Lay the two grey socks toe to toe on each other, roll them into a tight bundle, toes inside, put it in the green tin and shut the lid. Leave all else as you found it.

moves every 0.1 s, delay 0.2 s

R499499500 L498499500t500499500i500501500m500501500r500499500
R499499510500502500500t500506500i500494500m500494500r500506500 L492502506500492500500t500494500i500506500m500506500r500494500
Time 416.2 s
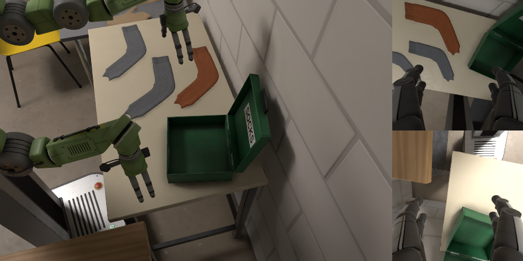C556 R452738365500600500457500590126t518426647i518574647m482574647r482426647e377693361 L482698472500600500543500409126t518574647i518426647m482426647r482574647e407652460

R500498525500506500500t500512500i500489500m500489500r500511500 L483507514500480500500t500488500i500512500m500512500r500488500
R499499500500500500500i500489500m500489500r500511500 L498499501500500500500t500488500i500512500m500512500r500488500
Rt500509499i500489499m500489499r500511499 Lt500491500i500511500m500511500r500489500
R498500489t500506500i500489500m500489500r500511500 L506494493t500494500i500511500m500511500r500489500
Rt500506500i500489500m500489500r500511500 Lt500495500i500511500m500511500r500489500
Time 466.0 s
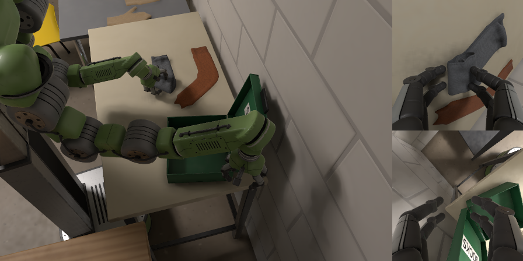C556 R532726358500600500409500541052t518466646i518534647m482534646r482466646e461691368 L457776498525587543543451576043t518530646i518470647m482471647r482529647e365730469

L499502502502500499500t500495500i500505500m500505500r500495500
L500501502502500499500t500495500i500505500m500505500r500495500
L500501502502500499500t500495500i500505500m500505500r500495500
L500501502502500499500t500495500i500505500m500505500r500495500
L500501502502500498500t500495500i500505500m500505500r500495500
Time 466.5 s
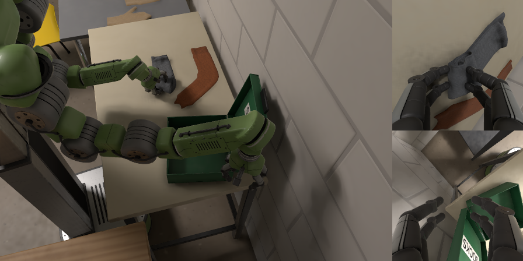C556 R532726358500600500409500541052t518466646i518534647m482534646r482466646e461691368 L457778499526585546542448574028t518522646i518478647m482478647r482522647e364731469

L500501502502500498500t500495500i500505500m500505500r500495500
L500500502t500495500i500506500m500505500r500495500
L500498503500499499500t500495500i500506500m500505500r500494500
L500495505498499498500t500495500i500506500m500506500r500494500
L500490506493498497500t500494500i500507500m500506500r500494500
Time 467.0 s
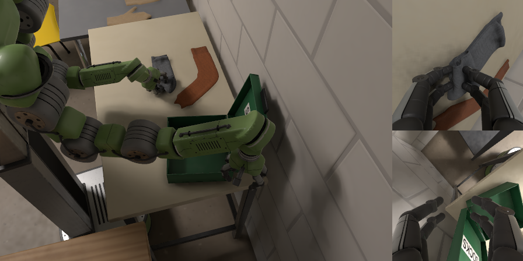C556 R532726358500600500409500541052t518466646i518534647m482534646r482466646e461691368 L458778500528583548541445573016t518515647i518484647m482484647r482516647e363732469

L500484508489496497500t500494499i500507499m500506499r500494499
Re501501500 L500480511484494497500t500494499i500508499m500506499r500494499e509492499
L500479515481493497500t500493499i500508498m500507499r500493499
L502481519478492499500i500508498
L502485521475491501500t500498499i500504498m500507499r500493499
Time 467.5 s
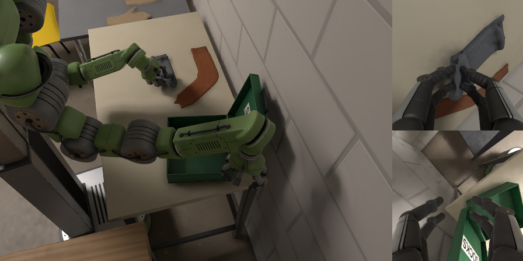C556 R532725358500600500409500541052t518466646i518534647m482534646r482466646e461691368 L458772504529589534533457584006t518510647i518489648m482489647r482510647e365730468

L504488524473489502500t500495498i500509497m500507497r500493497
L503493527472489503500t500491496i500515494m500513494r500487494
L503499527472489504500t500487494i500520491m500519491r500482491
L503503527472489505500t500486494i500521490m500520490r500481491
L503508526473489506500r500482491
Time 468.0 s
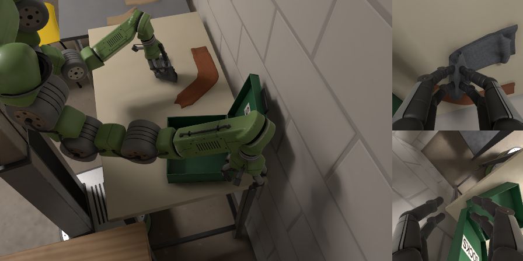C556 R532726358500600500409500541052t518466646i518534647m482534646r482466646e461691368 L460766514523597496518500598004t518509647i518489648m482490648r482509648e380725476

L502510524475490507500
L502513520478491508500
L502514517481492508500
L501514513485494508500
L500512510489495508500t501488495m500519491r500483492
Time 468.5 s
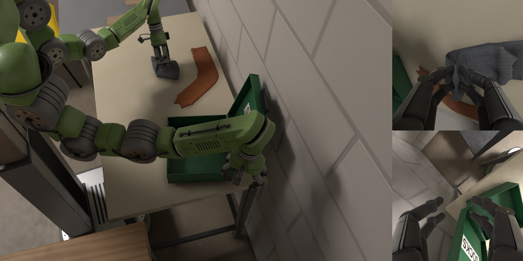C556 R532726358500600500409500541052t518466646i518534647m482534646r482466646e461691368 L462771525515589457497544590004t518508647i518488648m482490648r482508647e396719496

L500508507493496506500t501497497i500511494m500509494r500493496
L499504505496498503500t501514500i500492498m500491498r500512499
L498501503498499501500t501525500i500479498m500478499r500525500
L498498502t500526500i500475499m500475500r500527500
L499497501t500516500
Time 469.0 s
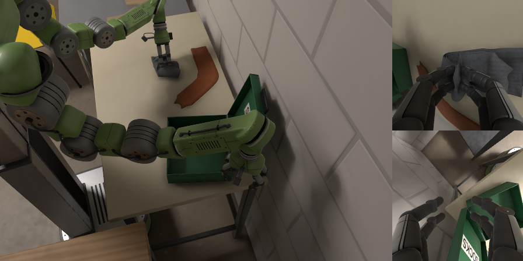C556 R532726358500600500409500541052t518466646i518534647m482534646r482466646e461691368 L462775529510582443487557581011t518514647i518487647m482487646r482512646e404713508

L499496502i500491500m500492500r500508500
L498496504t500501500i500498500
L498495507501500500500
L498491509504500501500t500499500
L497486510508500501500
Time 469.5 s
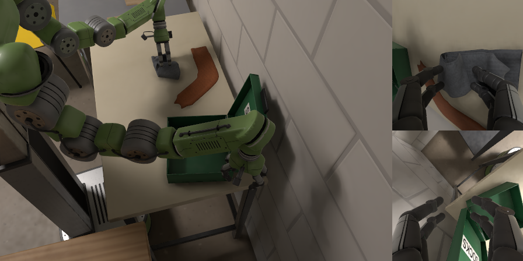C556 R532726358500600500409500541052t518466646i518534647m482534646r482466646e461691368 L462774530510582443486557581054t518535647i518465647m482465647r482535647e404712509

L497480505515502502500
L497477497522504503500i500501500
L497477484528507502500
L496480474531510502500
L495484466532513501500
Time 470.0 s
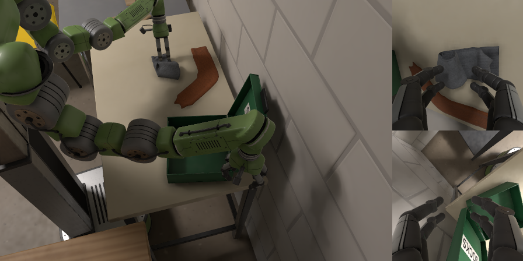C556 R532725358500600500409500541052t518466646i518534647m482534646r482466646e461691368 L461766533506594465488535593053t518534647i518465647m482465647r482534647e402712503

L495488463531514501500
L495492464528514501500
L496493469524512501500
L496495479517509500500
L497498487510506500500
